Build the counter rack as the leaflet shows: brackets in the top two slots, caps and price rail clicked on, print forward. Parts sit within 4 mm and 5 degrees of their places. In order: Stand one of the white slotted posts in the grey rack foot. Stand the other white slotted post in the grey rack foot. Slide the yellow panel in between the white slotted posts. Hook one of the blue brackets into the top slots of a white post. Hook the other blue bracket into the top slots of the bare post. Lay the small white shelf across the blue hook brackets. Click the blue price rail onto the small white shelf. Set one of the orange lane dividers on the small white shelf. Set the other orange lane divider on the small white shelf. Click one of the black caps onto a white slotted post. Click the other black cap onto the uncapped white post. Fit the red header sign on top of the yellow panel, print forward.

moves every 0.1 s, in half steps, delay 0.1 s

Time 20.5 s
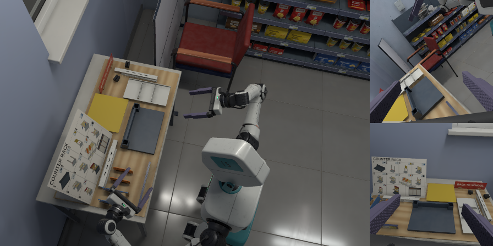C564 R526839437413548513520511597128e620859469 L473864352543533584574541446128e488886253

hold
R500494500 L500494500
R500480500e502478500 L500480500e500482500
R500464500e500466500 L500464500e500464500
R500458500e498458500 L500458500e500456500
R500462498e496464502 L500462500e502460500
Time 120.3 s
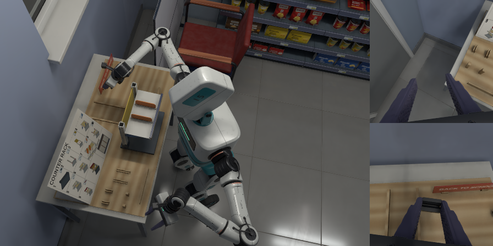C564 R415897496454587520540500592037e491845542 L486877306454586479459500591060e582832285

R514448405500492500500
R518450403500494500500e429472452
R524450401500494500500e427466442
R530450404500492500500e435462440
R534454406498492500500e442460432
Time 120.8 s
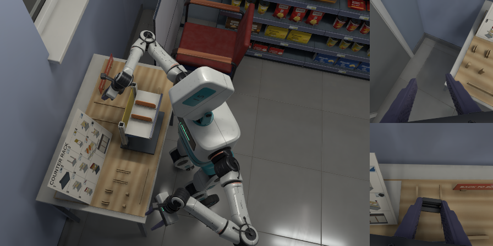C564 R419884472453586518534500594037e471839529 L486877306454586479459500591060e582832285

R537452408498492500500e446456425
R541450408500492500500e456440423
R545452411500492500500e473420422
R549452413500492500500e490406425
R553450415498492500500e506400426
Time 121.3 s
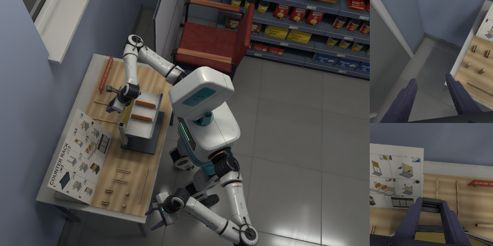C564 R430869444451586514526500596037e458823508 L486877306454586479459500591060e582832285

R555452419498492500500e520402429
R548460431500492500500e528414440
R539474446500494500500e523440451
R524502467e508476470
R509526486e495500486
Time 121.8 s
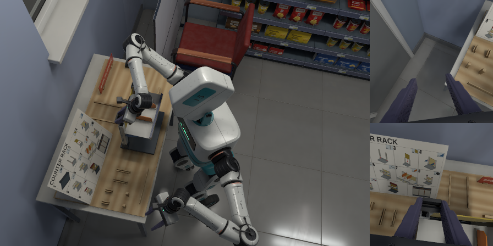C564 R444858424450586511520499598037e462799490 L486877306454586479459500591060e582832285

R500526496
hold
R502500500500498498500
hold
R500500502500500500500
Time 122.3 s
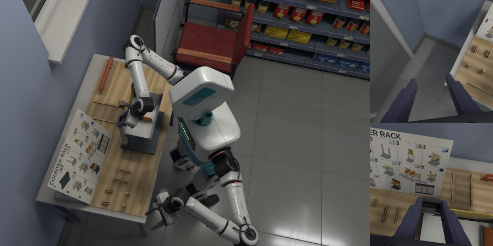C564 R445862422450586510519500598037e461800488 L486877306454586479459500591060e582832285

hold
R498502500
R498506500
R500512502
R502516502
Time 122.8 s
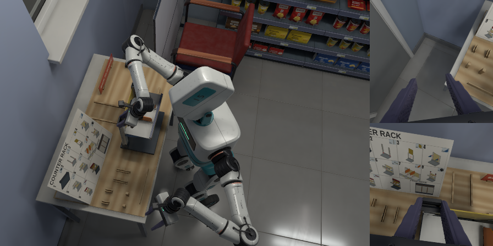C564 R445862422450586510519500598037e461800488 L486877306454586479459500591060e582832285

R500518500
R500518500
R500512500
R500504500
R500504500500500500500
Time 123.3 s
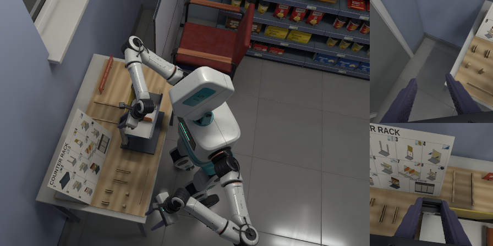C564 R445866422450586510519500598037e460801488 L486877306454586479459500591060e582832285

hold
hold
R500510500
R500518500
R500526500
R498532502
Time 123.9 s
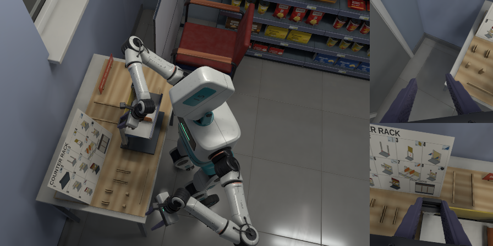C564 R445866422449585510520500598037e460801487 L487877306454586479459500591060e582832285

R498532502
R498530502
R498516502
R498500502
R498498502
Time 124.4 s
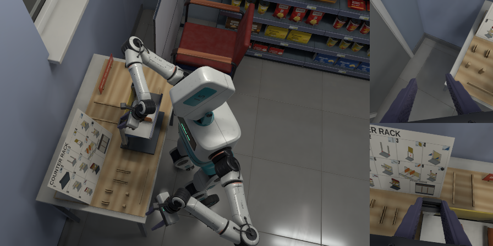C564 R445867422448585510519500598037e460801487 L487877306454586479459500591060e582832285

R500498502
hold
hold
R500502500
R500506500500500498519
hold
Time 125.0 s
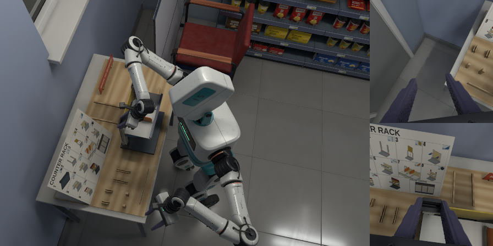C564 R445867422449586510519500598037e460801488 L486877306454586479459500591060e582832285

hold
hold
hold
hold
R502494500
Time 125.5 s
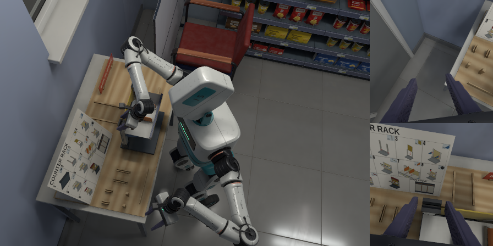C564 R445867422450586510519500598056e460802488 L486877306454586479459500591060e582832285

R506468500500502500500
R510442505e522474507
R507450518498506496500
R498472538496510492500
R486488567495518488500
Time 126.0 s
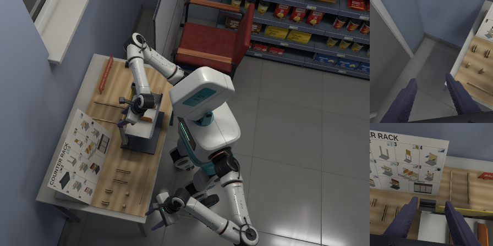C564 R446858425452587511523501597056e463799490 L487877306454586479459500591060e582832285

R480496593493526486490
R480502605493530486500e531530594
R482508605493530486500e537532588
R482516603495532490500e529546578
R480526603496534492500e524558570
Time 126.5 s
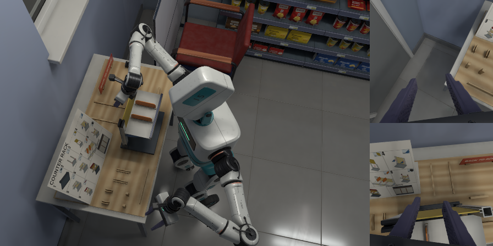C564 R442857448466593513543503590046e469807513 L486877306454586479459500591060e582832285

R480534603498534494500e524562562
R482540599498534494500e527564556
R482548595500532496500e529564550
R483554591502532498500
R485562587502532500500
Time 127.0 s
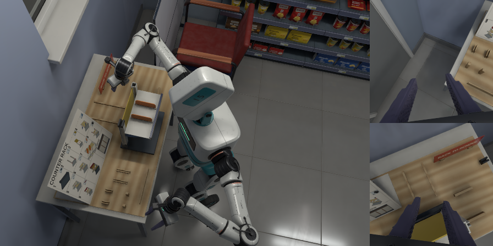C564 R437867475477596518569502572046e476825530 L486877306454586479459500591060e582833285

R487566585502530500500
R491566586504530500500
R493566588504530500500
R493564588504530500500
R495562588504530500500
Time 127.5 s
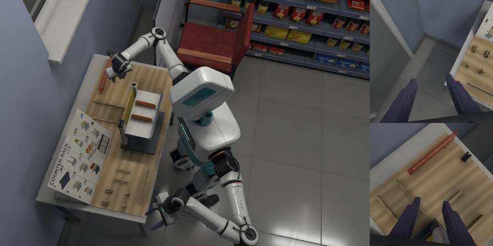C564 R433887501486596525588501547046e486843540 L486877306454586479459500591060e582833285

R497560590506530500500
R499558590506530500500
R501556592508528500500e539520512
R502554594508528502500e541508512
R504552594510528503500
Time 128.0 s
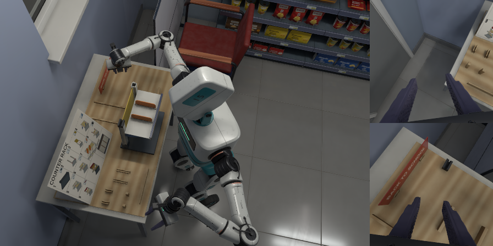C564 R433903526495594533598498521046e498853544 L486877306454586479459500591060e582832285

R506552595512528503500
R506550595512526503500
R506548595514526503500
R507544583514522501500
R506542566512516501500
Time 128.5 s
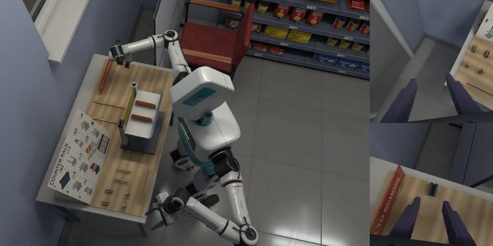C564 R436917552503590542600499495046e505854546 L486877306454586479459500591060e582832285

R501550544508510502500e500502500
R501558524504506502500e492506498
R499538510
R500512502
hold
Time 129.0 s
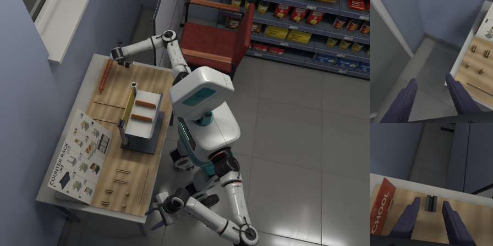C564 R436929561506588546599500487046e504854546 L486877306454586479459500591060e582832285

hold
R500524504e490486499
R502546508502500498500e478478497
R501548510e480480497
R500536508e486488497
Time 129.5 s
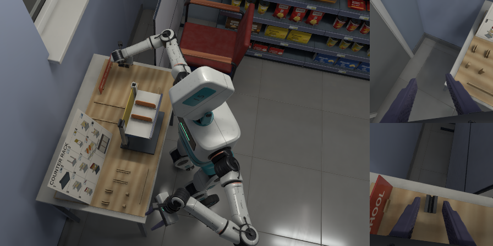C564 R437935562507588547599499487046e502852545 L486877306454586479459500591060e582832285

R502520504
hold
hold
R500500500500500502460
R500500500500500502460
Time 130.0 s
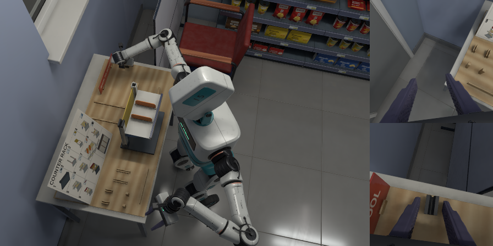C564 R437939562507588547599499487046e500850545 L486877306454586479459500591060e582832285

R500500500500500500460
hold
hold
R500500500500500500469
hold
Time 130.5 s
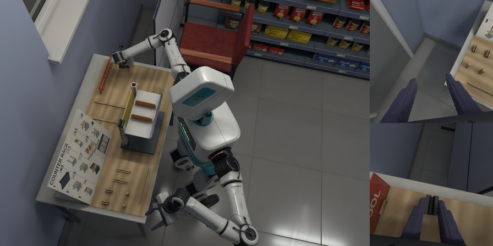C564 R437939562506588547599500487025e500850545 L486877306454586479459500591060e582832285

hold
R500494500
R500460498496496498500
R498428498494488494500
R498434496491480489500
R498454494489472487500
R498464494489468487500
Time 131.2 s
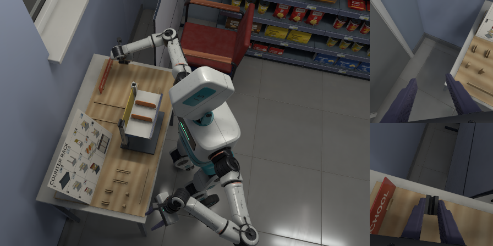C564 R436928562506589545600497494025e505851546 L486877306454586479459500591060e582832285

R499466490489468487500
R499464486487468487500
R501464484487466489500e508510500
R503464482486466491500
R503464480488468491500
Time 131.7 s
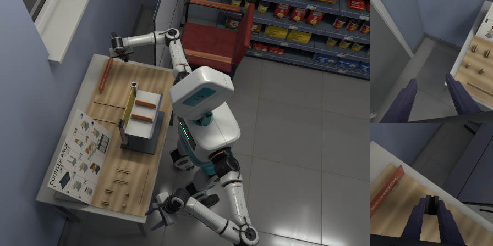C564 R436917559504594534595486528025e508852547 L486877306454586479459500591060e582832285

R503462476489468489500
R506460472488466491500
R508460468488466493500
R508460466488466493500
R508460462488466493500
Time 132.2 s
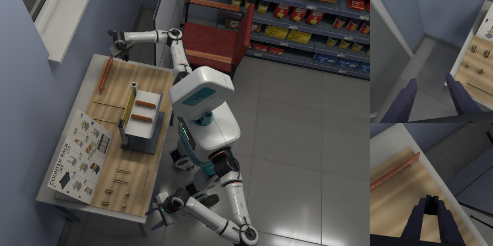C564 R437907552502597525580484558025e510852547 L486877306454586479459500591060e582832285

R511458457488466493500e502484502
R513456455488466495500e502476502
R513456451488464495500e504474502 Le502498500
R515456447488466495500e504476502
R517456443488466497500e502478502
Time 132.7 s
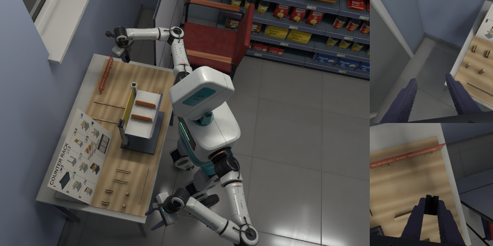C564 R440895540500599514555488583025e511848548 L486877306454586479459500591060e582832285

R518452439488464499500e502478500 Le502500500
R520452435488464497500e502478498
R520452431488466499500e498474498
R520452427488466499500e498472498 Le496504500
R522454429488464499500e496474498
